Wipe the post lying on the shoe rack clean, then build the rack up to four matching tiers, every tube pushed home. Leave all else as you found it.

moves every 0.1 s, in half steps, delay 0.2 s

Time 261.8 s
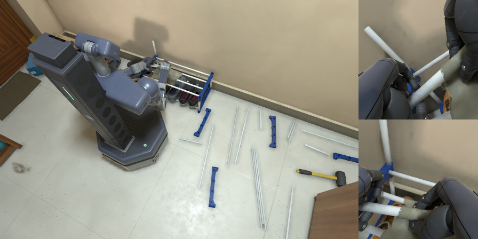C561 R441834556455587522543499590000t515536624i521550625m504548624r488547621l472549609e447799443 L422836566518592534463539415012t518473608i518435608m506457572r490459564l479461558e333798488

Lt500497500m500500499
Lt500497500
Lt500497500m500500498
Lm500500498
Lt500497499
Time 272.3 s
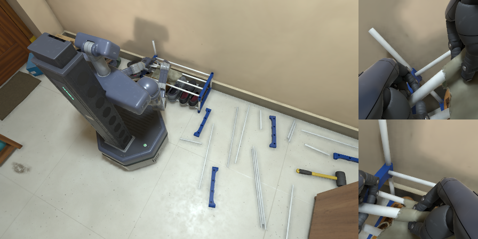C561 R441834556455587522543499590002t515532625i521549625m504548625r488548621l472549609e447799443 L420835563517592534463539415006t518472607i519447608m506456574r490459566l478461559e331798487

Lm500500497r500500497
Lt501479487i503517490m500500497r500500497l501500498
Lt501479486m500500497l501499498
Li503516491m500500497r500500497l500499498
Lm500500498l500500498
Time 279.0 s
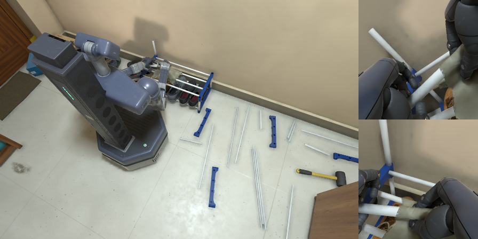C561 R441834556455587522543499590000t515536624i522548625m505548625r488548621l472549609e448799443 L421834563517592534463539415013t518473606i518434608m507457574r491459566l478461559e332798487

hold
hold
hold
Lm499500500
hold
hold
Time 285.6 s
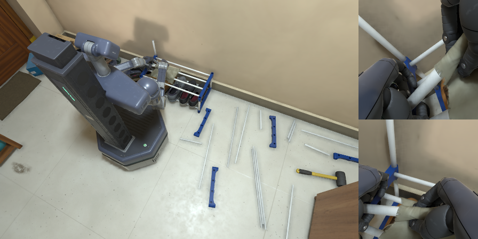C561 R437834558455587522543499590000t515537624i522549625m505548625r488548621l472549609e447799444 L418840568509598517460519410018t517476607i517430608m506457574r491459566l478461559e332791500

L496500491500498497500
L493494488498494491500t500502500
L491488484496492485500t500501500e485510476
L489482486493490480500t500499501
L490480487491490479500t500498501
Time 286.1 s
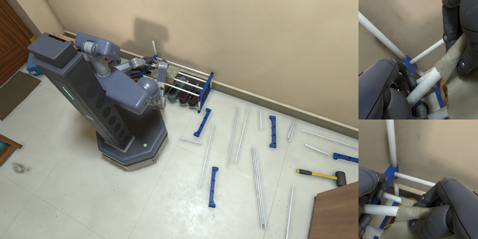C561 R437834558455587522543499590000t515537624i522549625m505548625r488548621l472549609e447799444 L417840567511598516463519409021t517479606i517430608m506457574r491459566l478461559e331792498

L493482490494492482500
L495488494498494487500t500498500
L498494497498496494500
L499496498
hold
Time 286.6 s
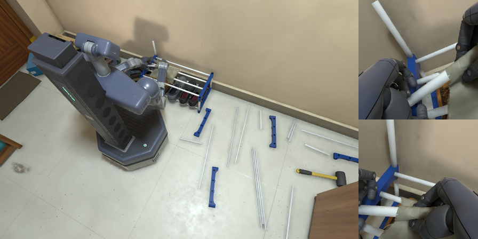C561 R437834558455587522543499590000t515537624i522549625m505548625r488548621l472549609e447799444 L416836564526596512473520406019t517478607i517430608m506457574r491459566l478461559e328795491

hold
hold
hold
L500500500
hold
L500500500
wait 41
L498496494
L497494492
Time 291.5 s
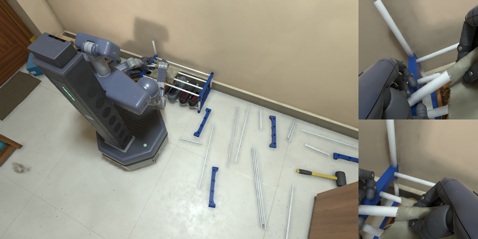C561 R437834558455587522543499590000t515537624i522549625m505548625r488548621l472549609e447799444 L415836564527596512474519405018t517477607i517430608m506457574r491459566l478461559e328795491

L498496494
hold
hold
Lt500497500i500504500
Lt500496500i500505500
Lt500496500i500505500
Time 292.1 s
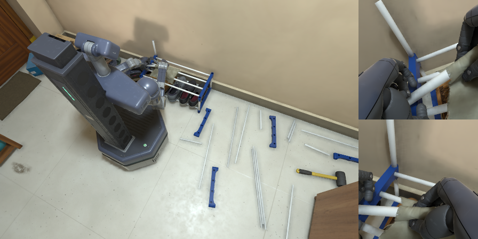C561 R437834558455587522543499590000t515537624i522549625m505548625r488548621l472549609e447799444 L415835563527596512474519405018t517477607i517430608m506457574r491459566l478461559e327795490

Li501505500
Lt501498500i501505500
Lt501498500i501506500
Lt500497500i500506500
Lt500497500i501506500
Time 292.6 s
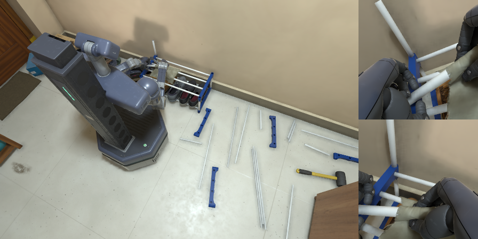C561 R437834558455587522543499590000t515537624i522549625m505548625r488548621l472549609e447799444 L415835563527596512474519405010t518472607i518437608m506457574r491459566l478461559e327795490

Lt500497500i501506500
Lt500500499i500501499
Lt500493496i501508495m501499499r500500499l501500499
Lt501485492i502514490m501500497r500500497l501500498
Lt502480489i504518487
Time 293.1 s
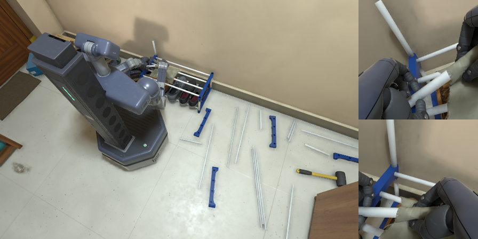C561 R437834558455587522543499590000t515537624i522549625m505548625r488548621l472549609e447799444 L415835563527596512474519405005t518470607i518442609m506457574r491459566l478461559e327795490

Lt502482490m500500497r499500497l501500497
Lt502481490i502520487m500500497r499500497
Lm500500497l500500498
Lm500500497r500500497l500500498
Lt502481489m500500497l500500498
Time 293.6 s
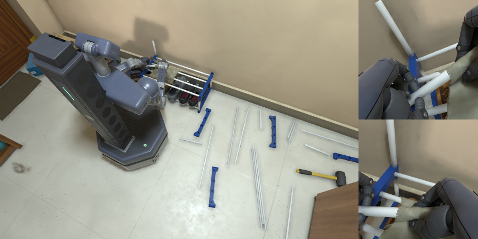C561 R437834558455587522543499590000t515537624i522549625m505548625r488548621l472549609e447799444 L415835563527596512474519405002t518467606i519443608m507457570r490460561l479460556e327795490

hold
Lm500500497r500499497l500499498
R502498499 L500498500
R506498495 L502494503504506505500
R512498493 L508490507506512511500m500499498r500499499l500499499
R515498494 L510484510508518517500
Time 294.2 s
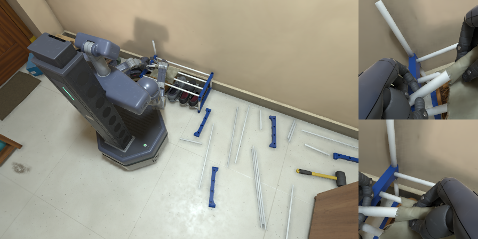C561 R437834557455587522543499590000t515537624i522549625m505548625r488548621l472549609e447799444 L415835563527596512473519406002t518466606i518443608m507457565r490459557l478459552e327795490

R515500494 L508482514509520518500
R512500493 L492486516508516514500m500499499r500499499
R512498493 L474492519504510509500e479476521
R514496492 L461494522e472478509
R512498493 L454496522e470484500
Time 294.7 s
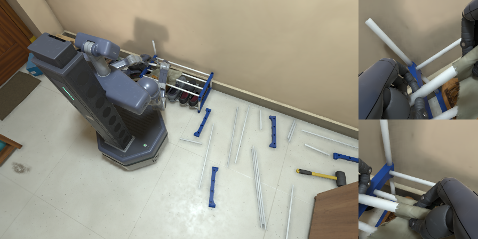C561 R441834556455587522543499590000t515537624i522549625m505548625r488548621l472549609e447799443 L415832566515598515457521412003t518466606i518443608m507455563r490458556l478459551e326790499

L453496521e469484499
R503500498 L453492523
L451486525
Rt501512496i498492497m500497498r500501500l500501500 L454484522
Rt501503498i499502500m499506500r499509501l499508502 L463484518
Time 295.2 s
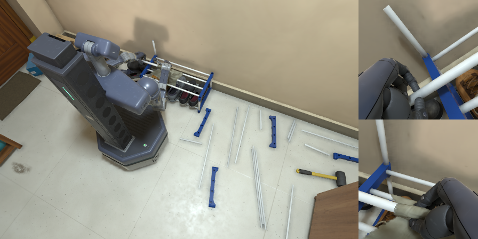C561 R443834555455587522543499590000t515537624i522549625m505548625r488548621l472549609e448800442 L402831573515598515456521413003t518466606i518443608m507455562r490458556l478459551e317784500

Rt500490500i500517502m499519502r499520502l498521502 L476488511
Rt501483500i500522501m500521501r499524501l499523501 L488494504
Rt500481501i499523500m500515500r501516500l501516499
Rt500489500i499513499m500511499r501509499
Rr501504499l501506499
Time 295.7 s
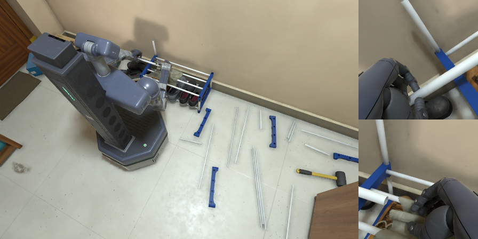C561 R443834555455587522543499590025t515526624i522566627m504566626r487569622l471569611e448800442 L395828576515598515456520413003t518466606i518443608m507455562r490458556l478459551e312780500

hold
R502496499
R503488498
R505480496
R508468494
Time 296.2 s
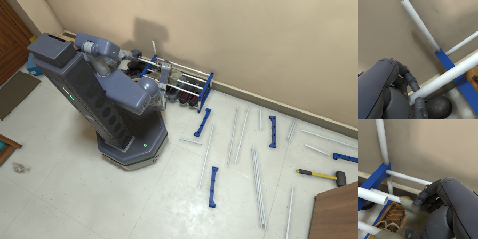C561 R443834555455587522543499590040t515519624i521574626m504574626r488575621l472577609e448800442 L395828577515598515456520413003t518466606i518443608m507455562r490458556l478459551e312780500

R512456493
R518448491
R524444489
R528440487
R525442486
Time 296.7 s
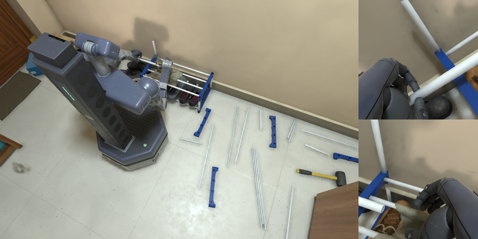C561 R447823553455587522543499590041t515519624i521575626m504574626r488575621l472577609e449799442 L395828576515598515456520413003t518466606i518443608m507455562r490458556l478459551e312780500

R520456490
R512472493
R505486496
R502496499
hold
